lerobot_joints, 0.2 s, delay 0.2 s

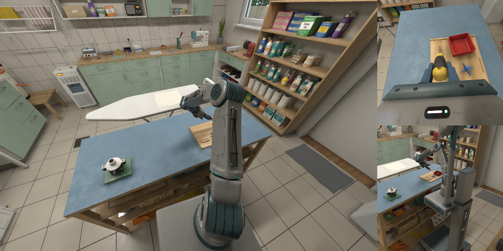R joints 28 48 33 91 -79 71 -53, 633 -214 116, 6 -71 -71, -100 -8 1, 32. Torso joints 552. Base. Head -18 44. Camera 1 126 707, 68 -22 -70, -30 -95 0
{"j1.pos": 27.8, "j2.pos": 48.0, "j3.pos": 33.0, "j4.pos": 91.4, "j5.pos": -78.9, "j6.pos": 70.7, "j7.pos": -53.1, "grip.pos": 29, "t1.pos": 551.7, "forward.pos": 0.0, "left.pos": 0.0, "turn_left.pos": 0.0, "pan.pos": -17.6, "tilt.pos": 44.1}

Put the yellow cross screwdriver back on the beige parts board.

{"j1.pos": 25.5, "j2.pos": 52.0, "j3.pos": 32.7, "j4.pos": 92.3, "j5.pos": -80.7, "j6.pos": 70.6, "j7.pos": -47.3, "grip.pos": 24, "t1.pos": 552.0, "forward.pos": 0.1, "left.pos": 0.1, "turn_left.pos": 0.0, "pan.pos": -17.6, "tilt.pos": 44.1}
